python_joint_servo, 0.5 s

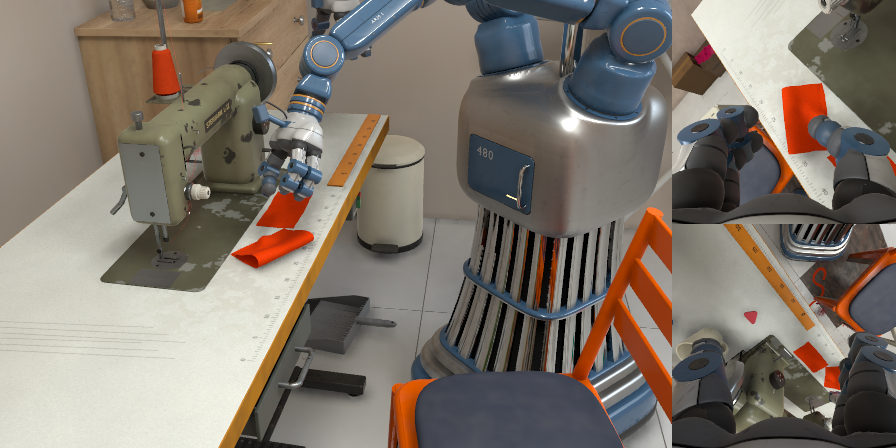R joints 5 18 14 103 -27 65 -69, 443 -192 1023, 0 0 -100, 0 100 0, 115, tips 0 -72 116, 15 70 117, -15 70 117. L joints -42 80 -53 60 -1 31 121, 712 36 882, 59 31 -75, 12 -95 -30, 45, tips 0 35 116, 15 -33 117, -15 -33 117. Torso joints 122. Camera 1244 1003 1395, -48 -74 -47, -83 56 -4
right.servo_j([0.087, 0.310, 0.247, 1.806, -0.467, 1.135, -1.199])
right.gripper.move(0.115)
right.move_thumb(0.000, -0.072, 0.116)
right.move_index(0.015, 0.070, 0.117)
right.move_middle(-0.015, 0.070, 0.117)
left.servo_j([-0.728, 1.397, -0.920, 1.050, -0.011, 0.546, 2.103])
left.gripper.move(0.045)
left.move_thumb(0.000, 0.035, 0.116)
left.move_index(0.015, -0.033, 0.117)
left.move_middle(-0.015, -0.033, 0.117)
torso.move(0.122)

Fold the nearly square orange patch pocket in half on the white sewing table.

left.servo_j([-0.835, 1.205, -0.953, 1.398, -0.038, 0.397, 2.035])
left.gripper.move(0.046)
